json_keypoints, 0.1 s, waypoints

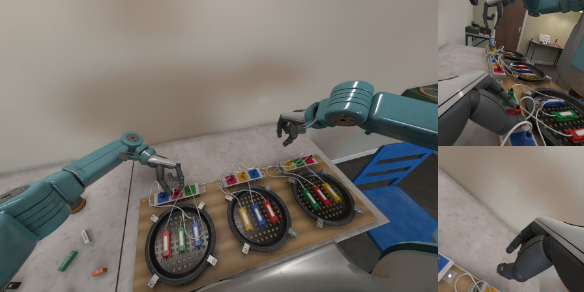R 444 -330 168, 0 1 -100, 100 -8 0, 13, tips 15 27 125, 15 66 125, 6 43 74. L 424 64 46, -81 -7 -59, -7 100 -3, 10, tips 18 -29 124, 15 -66 125, 6 -44 66. Base. Head -16 48. Camera 162 -22 524, 64 -18 -74, -27 -96 0
{"right": {"points": [443.5, -330.4, 288.4, 427.4, -328.4, 168.4, 460.2, -331.0, 168.5], "thumb": [15.0, 27.0, 124.8], "index": [15.3, 66.4, 125.4], "middle": [6.3, 43.4, 74.0]}, "left": {"points": [520.8, 72.8, 116.8, 423.1, 79.7, 45.8, 425.1, 49.3, 46.6], "thumb": [17.9, -29.5, 124.4], "index": [15.0, -66.3, 125.4], "middle": [6.5, -43.6, 65.5]}, "base": [0.0, 0.0, 0.000], "head": [-0.277, 0.836]}

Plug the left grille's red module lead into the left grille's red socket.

{"right": {"points": [443.5, -330.8, 288.1, 427.6, -328.9, 168.1, 459.8, -331.3, 168.2], "thumb": [15.1, 27.0, 124.8], "index": [15.1, 65.5, 125.2], "middle": [6.3, 43.4, 73.9]}, "left": {"points": [526.2, 73.3, 122.8, 428.1, 84.6, 51.8, 430.8, 45.3, 52.8], "thumb": [15.2, -20.4, 124.3], "index": [14.8, -73.4, 125.2], "middle": [6.5, -43.9, 72.9]}, "base": [0.6, -0.6, 0.000], "head": [-0.274, 0.836]}
